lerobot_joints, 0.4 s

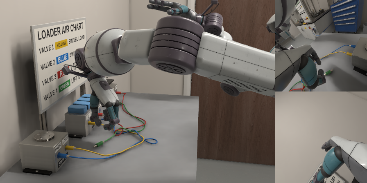R joints 72 57 3 140 29 -59 126, 653 -286 449, 71 70 13, 66 -71 23, 119, tips 21 -14 152, 30 130 154, 6 130 155. L joints 147 20 -119 74 -60 112 18, 788 153 65, 7 8 -99, 86 -51 2, 9, tips 24 -38 133, 26 -79 135, 8 -55 93. Torso joints 274. Camera 485 1062 488, 19 -94 -30, -98 -20 0
{"right_j1.pos": 72.1, "right_j2.pos": 57.0, "right_j3.pos": 3.1, "right_j4.pos": 139.9, "right_j5.pos": 29.5, "right_j6.pos": -59.3, "right_j7.pos": 126.1, "right_grip.pos": 100, "right_thumb_x.pos": 21.3, "right_thumb_y.pos": -13.6, "right_thumb_z.pos": 151.9, "right_index_x.pos": 30.0, "right_index_y.pos": 129.6, "right_index_z.pos": 153.6, "right_middle_x.pos": 5.7, "right_middle_y.pos": 130.3, "right_middle_z.pos": 154.5, "left_j1.pos": 147.4, "left_j2.pos": 19.9, "left_j3.pos": -119.3, "left_j4.pos": 74.1, "left_j5.pos": -59.8, "left_j6.pos": 111.6, "left_j7.pos": 17.7, "left_grip.pos": 7, "left_thumb_x.pos": 24.1, "left_thumb_y.pos": -37.8, "left_thumb_z.pos": 133.2, "left_index_x.pos": 26.2, "left_index_y.pos": -78.9, "left_index_z.pos": 135.5, "left_middle_x.pos": 8.1, "left_middle_y.pos": -54.5, "left_middle_z.pos": 93.0, "t1.pos": 274.3}

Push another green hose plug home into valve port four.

{"right_j1.pos": 72.2, "right_j2.pos": 57.1, "right_j3.pos": 3.2, "right_j4.pos": 139.9, "right_j5.pos": 29.7, "right_j6.pos": -59.2, "right_j7.pos": 126.1, "right_grip.pos": 100, "right_thumb_x.pos": 21.2, "right_thumb_y.pos": -13.5, "right_thumb_z.pos": 151.9, "right_index_x.pos": 30.0, "right_index_y.pos": 129.5, "right_index_z.pos": 153.6, "right_middle_x.pos": 5.7, "right_middle_y.pos": 130.2, "right_middle_z.pos": 154.5, "left_j1.pos": 146.1, "left_j2.pos": 17.7, "left_j3.pos": -120.1, "left_j4.pos": 69.9, "left_j5.pos": -55.9, "left_j6.pos": 113.0, "left_j7.pos": 20.3, "left_grip.pos": 7, "left_thumb_x.pos": 24.1, "left_thumb_y.pos": -37.6, "left_thumb_z.pos": 133.2, "left_index_x.pos": 26.1, "left_index_y.pos": -79.0, "left_index_z.pos": 135.4, "left_middle_x.pos": 8.5, "left_middle_y.pos": -54.0, "left_middle_z.pos": 92.7, "t1.pos": 273.4}
